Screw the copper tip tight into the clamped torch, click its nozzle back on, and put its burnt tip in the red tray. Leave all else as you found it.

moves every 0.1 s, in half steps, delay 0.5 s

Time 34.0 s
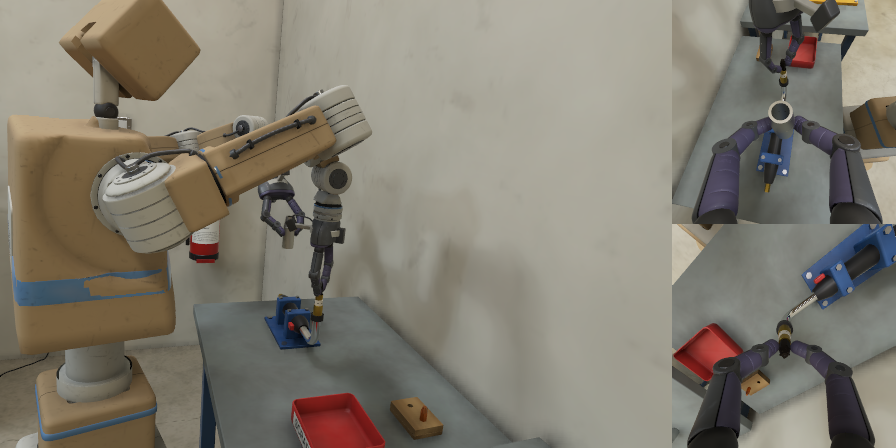C513 R505586485500600500541500591012t500486646i500515646e503501432 L483567521537571439414500448019t500517645i500481646e406530574

R498496496501450498500t500521489i500471484
R497496498501412498500
R498496499500396500500
R498496499499394502500
R497496498500392500500
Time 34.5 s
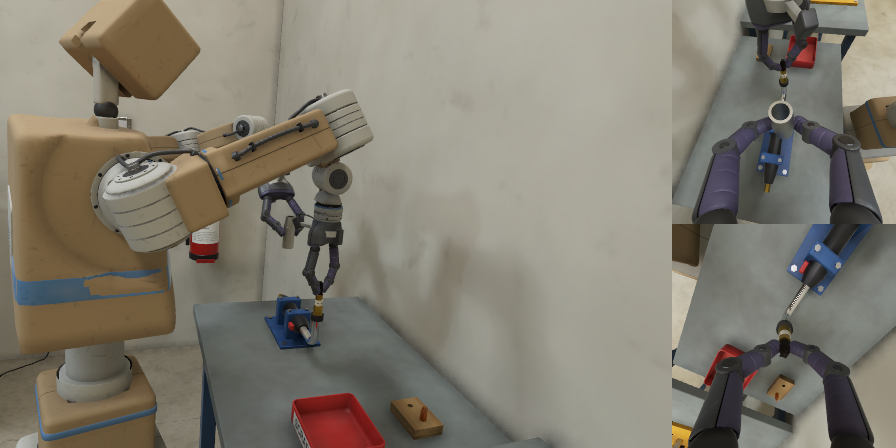C513 R505586485500600500562500578006t500489646i500512646e503501432 L483567521537571439414500448019t500517645i500481646e406530574

R497496498500394500500
R497496498500392500500e483482505
R497496498500396500500
R497496498500392500500
R498496496500394500500
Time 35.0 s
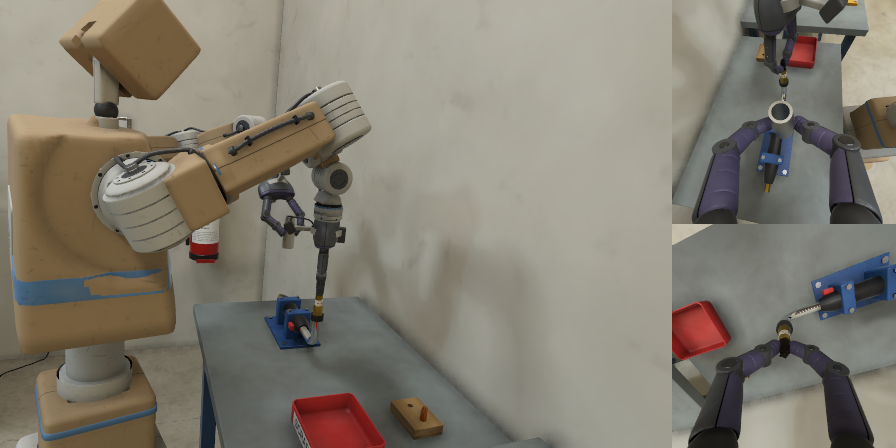C513 R505586485500600500493500600006t500489646i500512646e501498432 L483566521537571439414500448019t500517645i500481646e406530574

R498496496500392500500 Lt500460474i500556449
R497496495500396500500e495496503
R497496495500396500500e503506502
R498496496500392500500
R498496496500392500500e499502504
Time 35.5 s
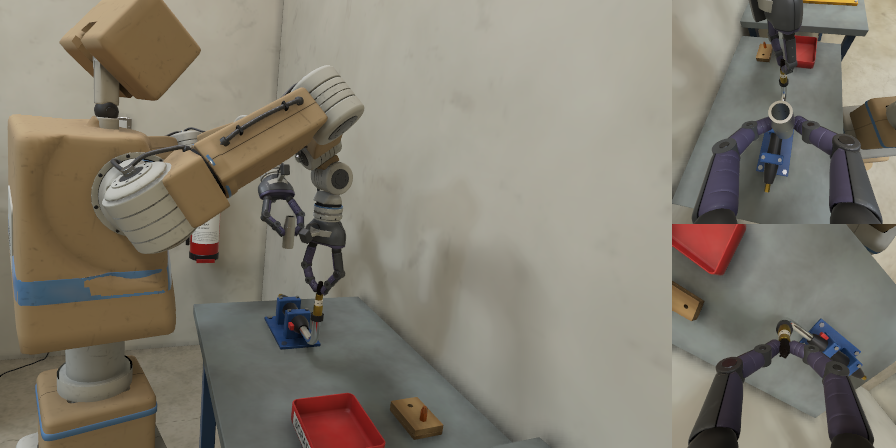C513 R505586485500600500412500548006t500489646i500511646e498494433 L483566521537571439414500448019t500517645i500481646e406530574

R497496495500396500500e503506502
R499496494500396500500e502504501
R499496494500394500500e500504503
R499496494500392500500e500504503
R499496494500394500500e500504503
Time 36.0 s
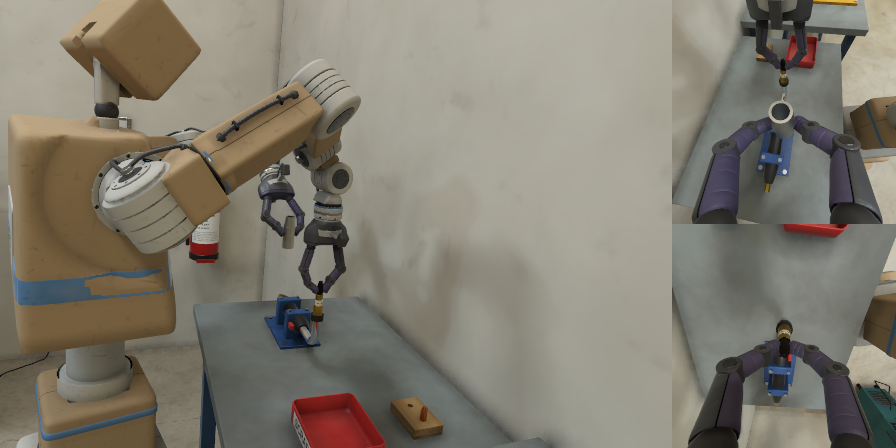C513 R505586485500600500413500452006t500489646i500511646e496492433 L483567521537571439414500448019t500517645i500481646e406530574

R499496494500394500500e500504503
R499496494500396500500e500504503
R499496494500394500500
R501496496500394500500e499502504
R501496496500394500500e505508504
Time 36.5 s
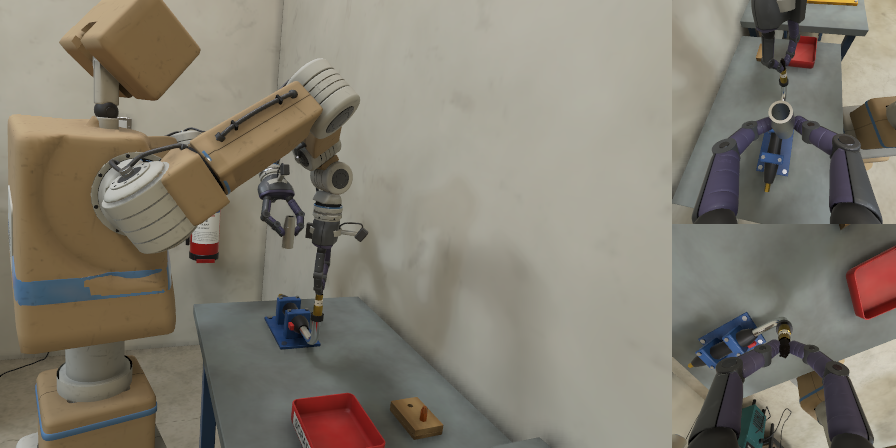C513 R505586485500600500493500400006t500489646i500511646e496492433 L483566521537571439414500448019t500517645i500481646e406530574

R501496496500400500500
R500496497500438500500e499502504
R500496497500478500500
hold
hold
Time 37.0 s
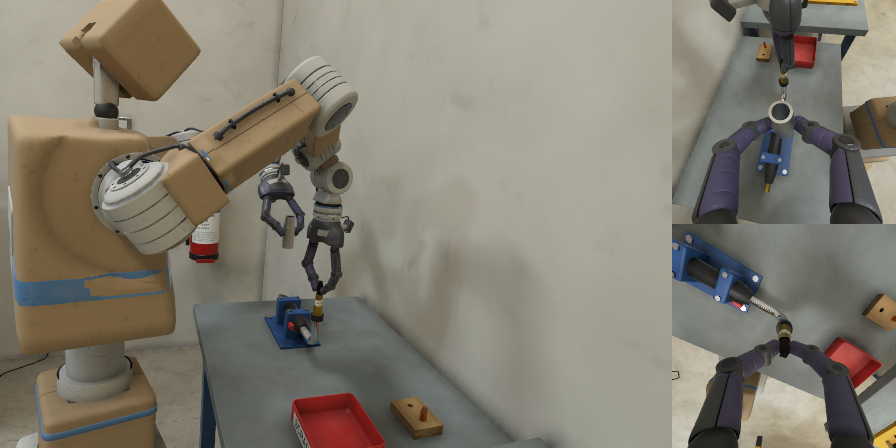C513 R505586485500600500586500448006t500489646i500511646e496492433 L483566521537571439414500449019t500517645i500481646e406530574

R500496497501498498500t500516492i500478489
R500496497501494498500t500506498i500492497
R500496497500498500500t500499500i500501500
R500496497500508500500t500497500i500503500
R500498497500522500500t500495500i500505500
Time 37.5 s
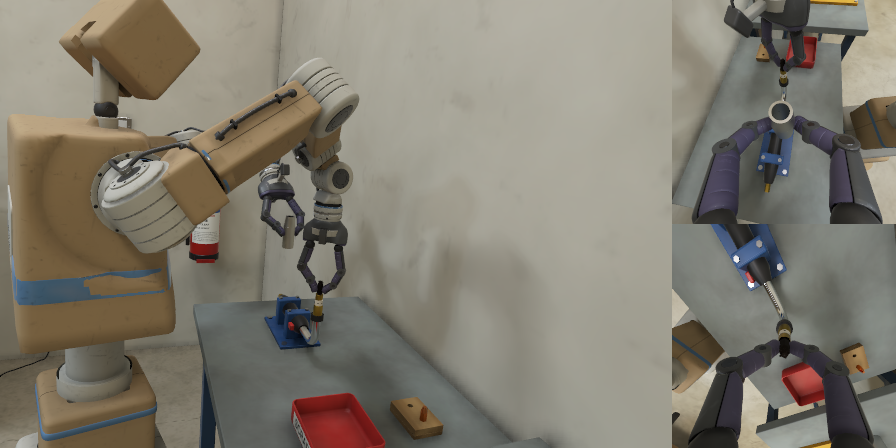C513 R505586485500600500599500484006t500489646i500511646e496492433 L483566521537571439414500449019t500517645i500481646e406529574

R498498496500536500500t500494499i500506500
R498498496500566500500i500503500
R498498496500594500500t500498500
R497498498500606500500
R498498499501610498500
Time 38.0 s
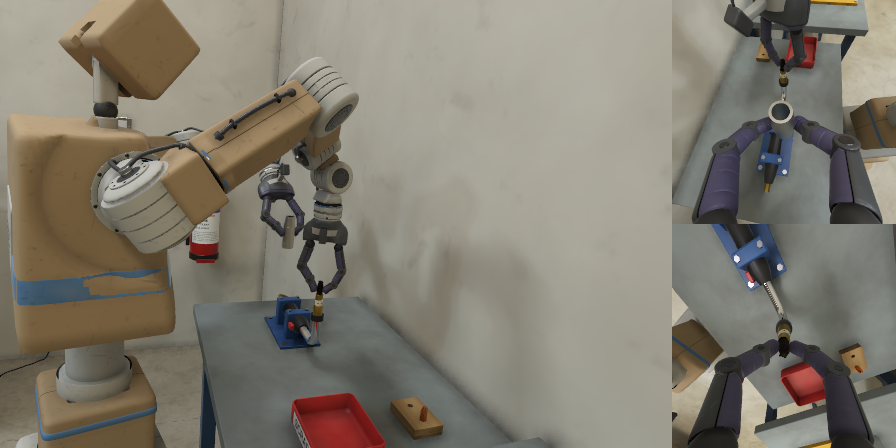C513 R505586485500600500599500484010t500487646i500513646e496492433 L483566521537571439414500448019t500517645i500481646e406529574

R498498496500608500500
R498496496500608500500
R500498497500608500500
R498498496500608500500e503512505
R497498498500608500500e499504504
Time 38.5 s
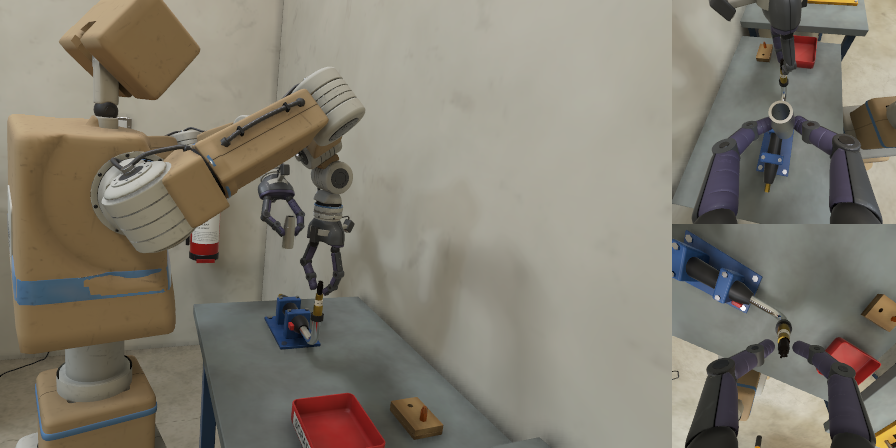C513 R505586485500600500567500425020t500481646i500518646e499495432 L483566521537571439414500448019t500517645i500481646e406530574

R497498498500608500500e496500505
R500498497500608500500
R500498497500608500500e498502506
R498498496500608500500
R497496498500610500500e498502506
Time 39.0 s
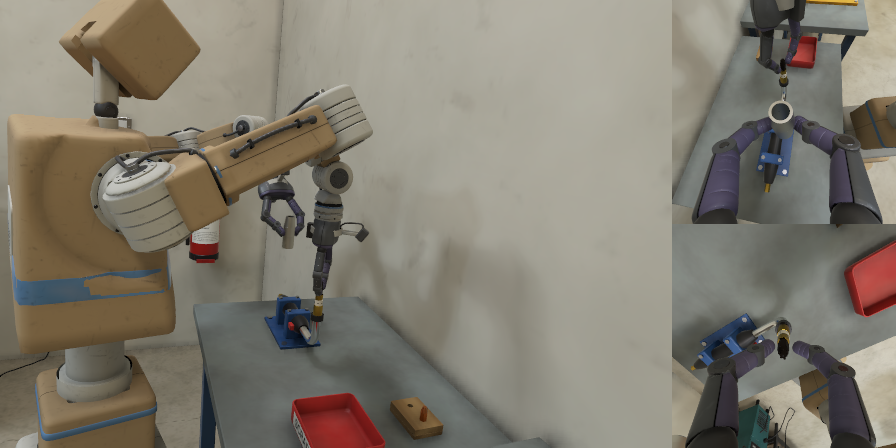C513 R505586485500600500470500405020t500481646i500518646e502500432 L483567521537571439414500448019t500517645i500481646e406530574

R498498496500608500500e495498506
R498498496500608500500
R498498499500608500500e498504506
R500498497500610500500e495498506
R498496496500608500500e498500503
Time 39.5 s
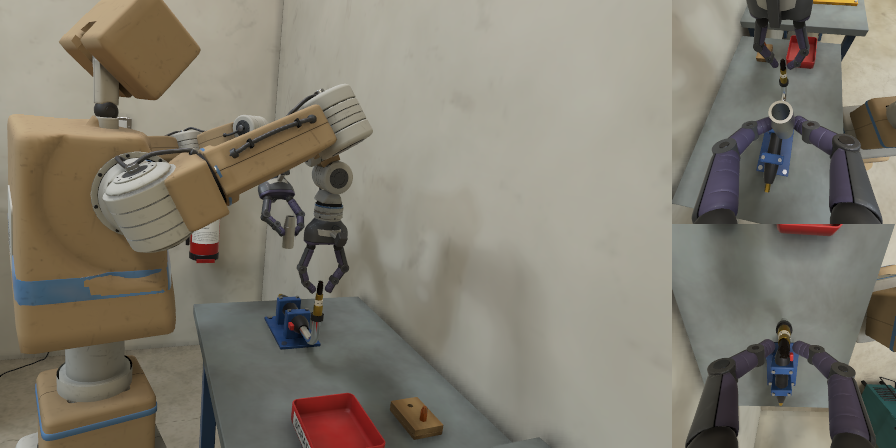C513 R505586485500600500403500475020t500481646i500518646e503500432 L483566521537571439414500448019t500517645i500481646e406529574

R498498496500608500500e498502503
R500498497500610500500e499504504
R498496499500608500500t500505500i500496500e498500503
R497498498500610500500
R498498496501606498500t500505500i500496500e500504503
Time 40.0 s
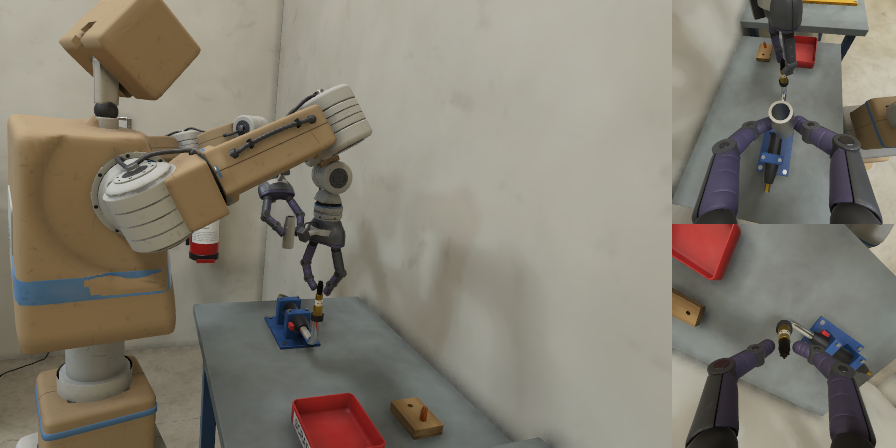C513 R505586485500600500429500570020t500481646i500518646e502500432 L483566521537571439414500448019t500517645i500481646e406530574

R501498496501580498500t500505500i500496500
R498498496500552500500t500505500i500496500
R498498496502528501500t500500499i500499500
R498498499502512501500t500507496i500489495 Lt500461475i500556448
R498498499500502500500t500515492i500478489
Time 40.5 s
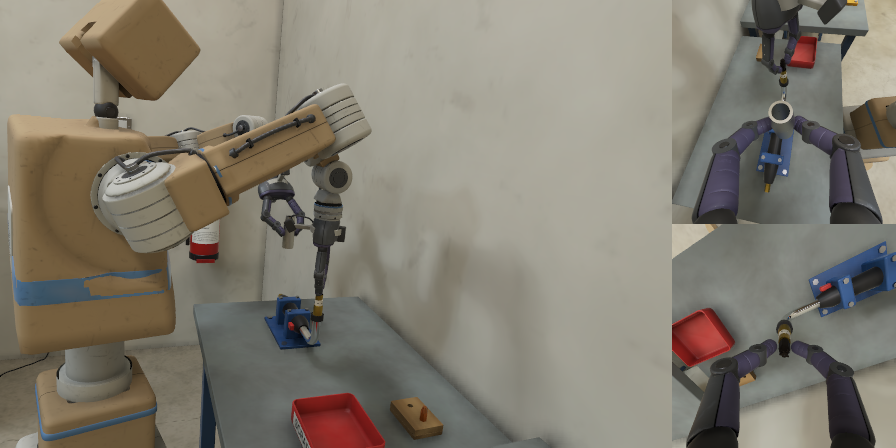C513 R505586485500600500522500598014t500485646i500515646e502500432 L483566521537571439414500448019t500517645i500481646e406530574

R498498496500488500500t500521489i500470483e492494507
R498496496500450500500i500472484
R498496496500414500500t500520490
R498496496500398500500
R497496498500394500500
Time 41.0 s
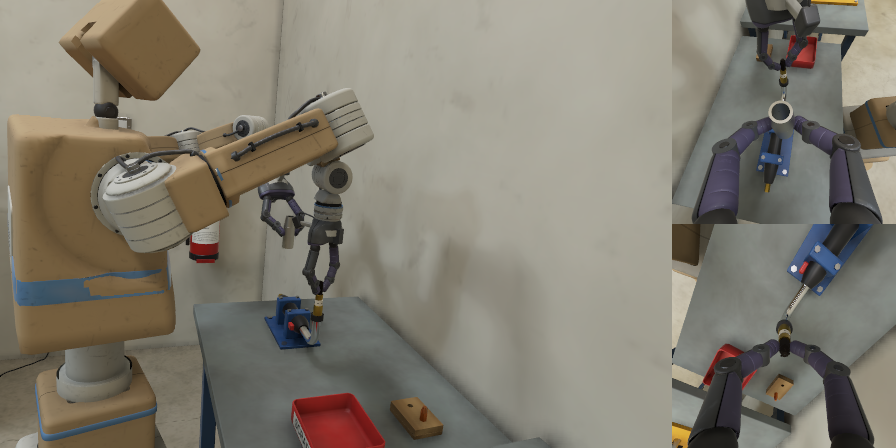C513 R505586485500600500563500578009t500488646i500513646e503501432 L483566521537571439414500448019t500517645i500481646e406530574

R498496499500394500500
R497496498500394500500
R497496498500394500500
R497496498500394500500e483482505
R498496496500392500500
